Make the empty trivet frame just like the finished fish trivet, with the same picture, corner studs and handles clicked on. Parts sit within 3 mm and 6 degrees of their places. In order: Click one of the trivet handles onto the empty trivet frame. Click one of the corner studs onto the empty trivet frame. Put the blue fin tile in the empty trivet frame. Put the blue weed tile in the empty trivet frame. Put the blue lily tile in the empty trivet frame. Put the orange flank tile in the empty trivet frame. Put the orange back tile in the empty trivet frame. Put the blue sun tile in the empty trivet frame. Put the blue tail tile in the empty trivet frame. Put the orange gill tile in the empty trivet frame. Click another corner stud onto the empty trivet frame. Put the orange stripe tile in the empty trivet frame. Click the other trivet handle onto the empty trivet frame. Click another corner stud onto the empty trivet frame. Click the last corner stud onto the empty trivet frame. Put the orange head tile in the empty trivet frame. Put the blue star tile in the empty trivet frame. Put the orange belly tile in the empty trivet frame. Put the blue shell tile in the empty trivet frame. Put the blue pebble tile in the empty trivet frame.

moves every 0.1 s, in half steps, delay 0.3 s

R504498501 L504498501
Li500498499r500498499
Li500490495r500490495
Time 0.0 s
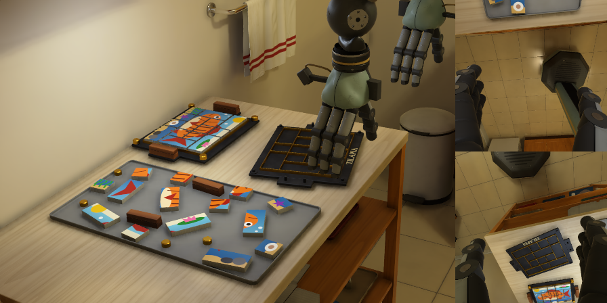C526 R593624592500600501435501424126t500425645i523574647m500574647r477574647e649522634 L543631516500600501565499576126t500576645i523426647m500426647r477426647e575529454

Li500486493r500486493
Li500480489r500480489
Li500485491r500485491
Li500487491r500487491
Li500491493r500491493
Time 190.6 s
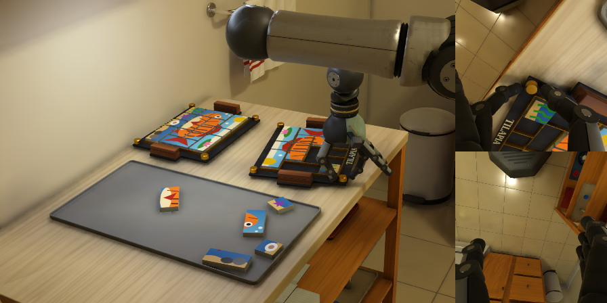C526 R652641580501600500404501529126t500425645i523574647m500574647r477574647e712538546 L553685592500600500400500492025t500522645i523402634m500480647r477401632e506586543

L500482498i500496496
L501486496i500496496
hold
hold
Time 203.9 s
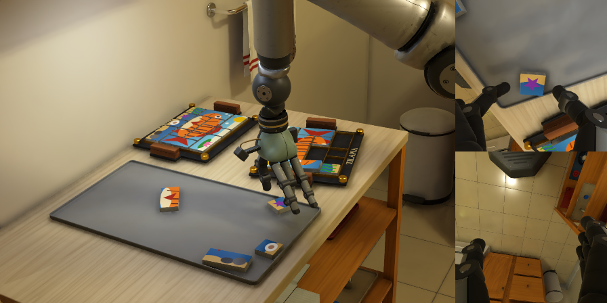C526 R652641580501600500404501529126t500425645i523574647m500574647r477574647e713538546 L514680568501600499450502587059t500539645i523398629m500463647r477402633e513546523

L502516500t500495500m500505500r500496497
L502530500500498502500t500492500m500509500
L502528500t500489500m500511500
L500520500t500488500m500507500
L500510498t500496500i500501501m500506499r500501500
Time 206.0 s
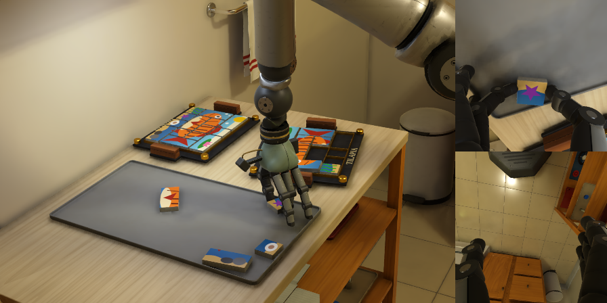C526 R652641580501600500404501529126t500425645i523574647m500574647r477574647e712538546 L514687569500600498450502586036t500528644i523421644m500474646r477422645e516546534

L506456501500492500500
L511456508500484500500
L518470520500468500500
L528486532500452500500
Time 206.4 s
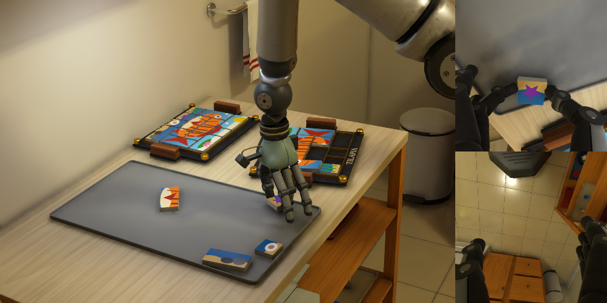C526 R652641581501600500404501529126t500425645i523574647m500574647r477574647e713538546 L514682569500600498448502586036t500528644i523422645m500474647r477422645e520540534

L540496545500436500500
L543498551500426500500
L548498554500420500500
L548498554500422502500
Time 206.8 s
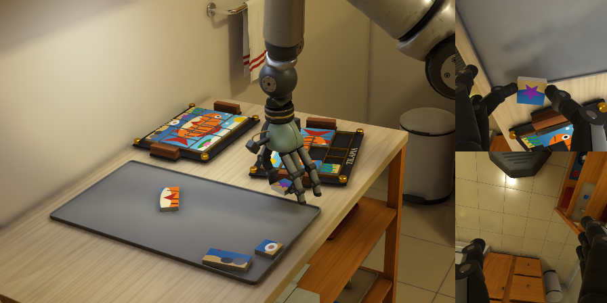C526 R652641580501600500404501529126t500425645i523574647m500574647r477574647e712539546 L519677575501600499426502568036t500528644i523422645m500474647r477422645e520541534

L548496554500422502500e486540532
L548496554502420500500e488544532
L548498554502420500500e486550532
L550498555500420500500e492548541
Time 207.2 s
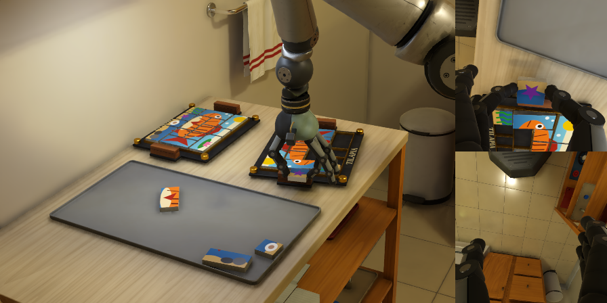C526 R652641580501600500404501529126t500425645i523574647m500574647r477574647e712538546 L528678586502600499403502523036t500528644i523422645m500474647r477422645e517547537

L546496554500422500500e501544547
L547496552502422500500e503546545
L545496550502422500500e509538547
L540498545502422500500e519522549
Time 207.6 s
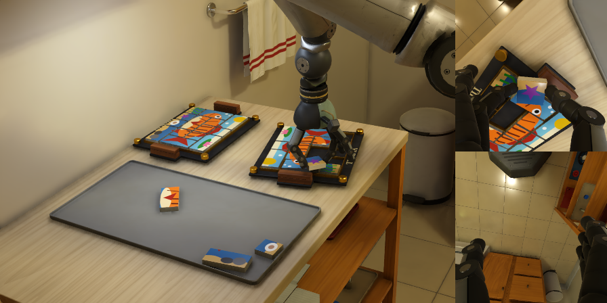C526 R652641580501600500404501529126t500425645i523574647m500574647r477574647e712538546 L539678598502600501407502463036t500528644i523422645m500474647r477422645e514557545

L532506533500434500500
L524514523500450500500
L517514516502466498500
L511510508502482498500
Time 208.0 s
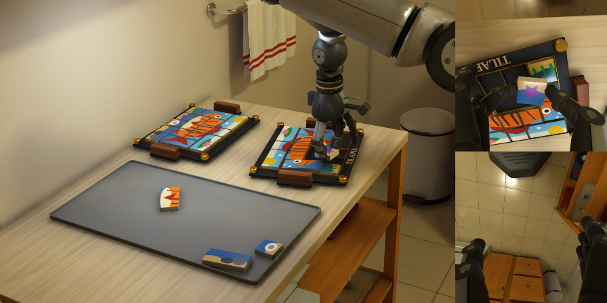C526 R652641580501600500404501529126t500425645i523574647m500574647r477574647e712538546 L549678611501600501449502414036t500528645i523422645m500474647r477422645e517564557

L504504501
hold
L501498496500500500500
hold
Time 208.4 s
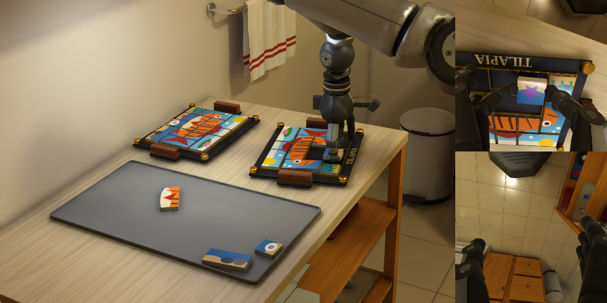C526 R652641580501600500404501529126t500425645i523574647m500574647r477574647e712538546 L552681614501600502469502405036t500528645i523422645m500474647r477422645e519566560

L501496496
L500490482502500502500
L495484464503498507500
L491488453502498509500
L490494449502500509500
